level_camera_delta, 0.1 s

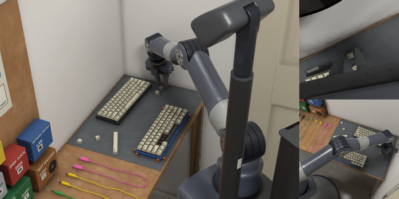R 36 1219 1778, 13 97 20, 84 -1 -54, 28. Base. Camera 1252, -1 59 80, 100 2 0

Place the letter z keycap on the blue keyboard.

R499503501500500500500 B500500500
